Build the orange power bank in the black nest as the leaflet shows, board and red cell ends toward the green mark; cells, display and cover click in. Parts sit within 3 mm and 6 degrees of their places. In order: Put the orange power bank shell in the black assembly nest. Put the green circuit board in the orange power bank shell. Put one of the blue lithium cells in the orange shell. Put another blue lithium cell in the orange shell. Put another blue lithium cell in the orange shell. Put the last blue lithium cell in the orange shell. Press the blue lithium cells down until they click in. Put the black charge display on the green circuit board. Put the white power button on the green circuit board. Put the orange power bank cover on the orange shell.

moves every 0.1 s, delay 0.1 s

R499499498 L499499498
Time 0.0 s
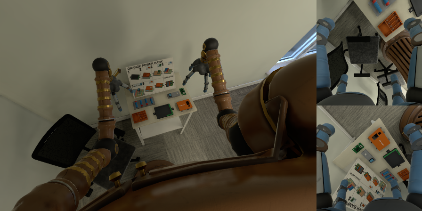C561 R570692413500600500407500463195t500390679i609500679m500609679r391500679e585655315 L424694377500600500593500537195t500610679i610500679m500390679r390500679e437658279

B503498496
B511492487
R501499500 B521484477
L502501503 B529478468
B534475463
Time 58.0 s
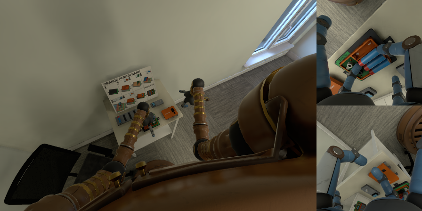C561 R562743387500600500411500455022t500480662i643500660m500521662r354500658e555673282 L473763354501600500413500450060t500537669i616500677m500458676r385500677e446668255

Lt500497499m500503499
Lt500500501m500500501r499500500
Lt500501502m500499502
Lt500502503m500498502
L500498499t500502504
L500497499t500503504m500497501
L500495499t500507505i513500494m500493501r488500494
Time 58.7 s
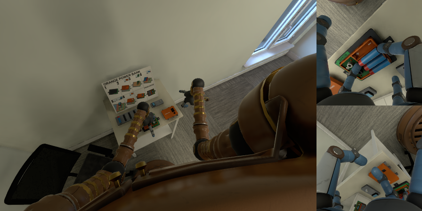C561 R562743387500600500411500455022t500480662i643500660m500521662r354500658e555673282 L473762353501600500413500450065t500540674i616500677m500456678r383500677e446668255

L499492499t500507504i520500489m500495501r483500490
L499484499i522500486m500498501r483500490
L497477499500498501500i514500490r484500489
L488479501500491501500t500501501i511500491m500501500r487500490
L476486503500483500500i507500494r491500493
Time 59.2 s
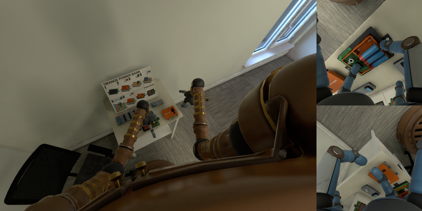C561 R562743387500600500411500455022t500480662i643500660m500521662r354500658e555672282 L473755353500600500414500449077t500548678i638500664m500451679r364500665e446669254

L462492506500474500500t500501500
L451496508500466500500r498500498
L446498508500461500500i501500499r499500499
L444500508500459500500
L444503509500460500500
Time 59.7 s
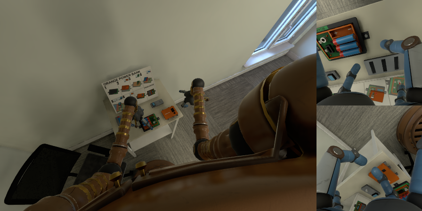C561 R562743387500600500411500455022t500480662i643500660m500521662r354500658e555672282 L448751358500600500461500408078t500549679i645500658m500451679r355500658e441669255

L445506509500460500500
L447508508500461501500
L450509507500465501500
L461507506501473501500
L473506504501481501500
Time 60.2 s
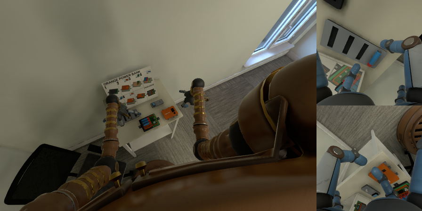C561 R562743387500600500411500455022t500480662i643500660m500521662r354500658e555673282 L419756363501600499533499406078t500549679i645500658m500451679r354500658e437666263

L486502501501490501500
hold
hold
hold
L499509499500500500500
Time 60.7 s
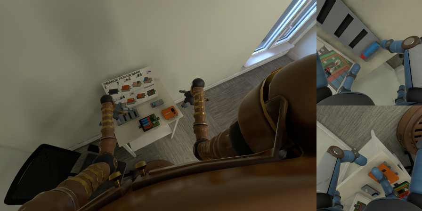C561 R562743387500600500411500455022t500480662i643500660m500521662r354500658e555673282 L414757364500600500545500411078t500549679i645500658m500451679r354500658e436666264

L498517499
L498517498
L500512499
L500506499
L500501498
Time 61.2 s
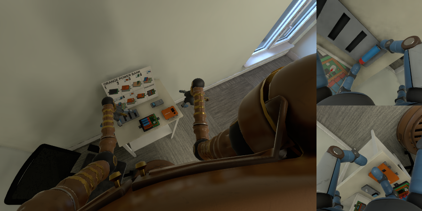C561 R562743387500600500411500455022t500480662i643500660m500521662r354500658e555673282 L413765364500600500545500411078t500549679i645500658m500451679r354500658e436665266

hold
hold
Lt500498500m500503499
L499500499t500495498m500506496
L499501499
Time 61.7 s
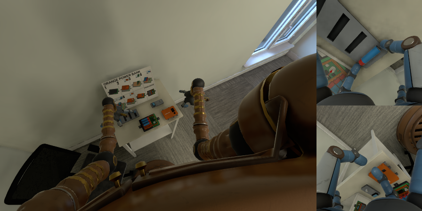C561 R562743387500600500411500455022t500480662i643500660m500521662r354500658e555673282 L413765364500600500545500411073t500547678i645500658m500454678r354500658e436665266

L500501499t500496496m500505494
Lt500494493m500501500
hold
Lt500495494
Lt500496497m500503499
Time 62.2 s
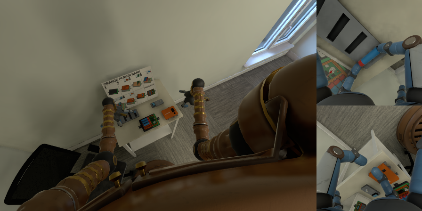C561 R562743387500600500411500455022t500480662i643500660m500521662r354500658e555673282 L413765364500600500545500411064t500540671i645500658m500456676r354500658e436665266

Lt500498500i497500503m500508496r503500503
Lt500497501i493500506m500512495r507500506
L499497499i492500506r507500506
L500492498t500496499i492500506m500511496r508500506
L500482498i492500506r508500506
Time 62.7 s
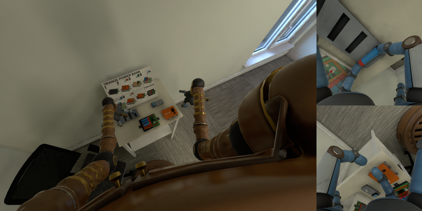C561 R562743387500600500411500455022t500480662i643500660m500521662r354500658e555673282 L413764364500600500545500411060t500539671i637500664m500459674r362500664e436665265

L503473498500502500500i492500505m500507498r508500506
L513472496500510500500i492500505r508500505
L526477493500519500500i492500505r508500505
L540486490500529500500i492500505m500507497r507500504
L551494487499536500500i491500505r508500504
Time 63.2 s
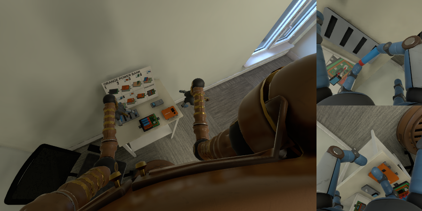C561 R562743387500600500411500455022t500480662i643500660m500521662r354500658e555672282 L425752361500600501518501402061t500539671i625500672m500459675r374500672e438668258

L556498485499540500500i491500504
L557499484500542500500i493500503r506500503
L557500485500542499500t500495498r506500503
L557502485499541499500
L556506485499539500500
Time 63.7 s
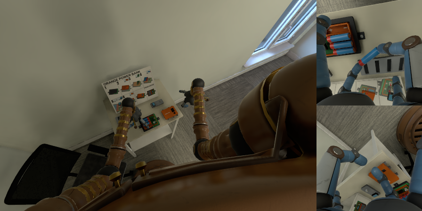C561 R562743387500600500411500455022t500480662i643500660m500521662r354500658e555673282 L457752354500600500442500419060t500539671i616500677m500459674r383500677e442670251

L551510486500537500500
L539511489500529499500
L526509492500519499500
L513505495500509499500
hold
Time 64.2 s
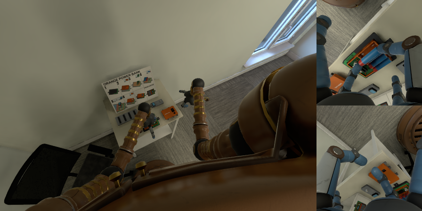C561 R562743387500600500411500455022t500480662i643500660m500521662r354500658e554672282 L476757349499600500411499455060t500539671i616500677m500459674r384500677e444670250

L499499499500500499500
hold
hold
L500504500500499499500
L500509500500498500500
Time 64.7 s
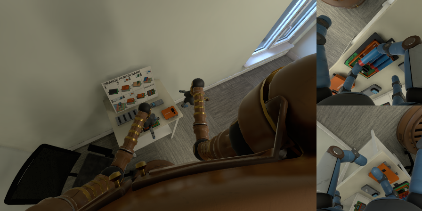C561 R562743387500600500411500455022t500480662i643500660m500521662r354500658e555673282 L476757349500600500411500455060t500539671i616500677m500459674r384500677e445670250

L500510500500498500500
L500507499
L499506499
L499505499501500500500
L500503498
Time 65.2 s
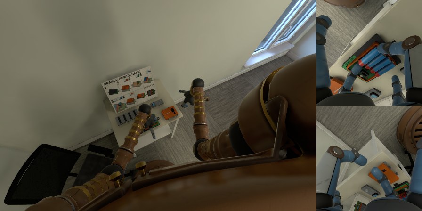C561 R562743387500600500411500455022t500480662i643500660m500521662r354500658e555673282 L476762349500600500412500453060t500539672i616500677m500459674r384500677e445669252

hold
L500500499
hold
Lt500496498m500504499
Lt500499500m500501500
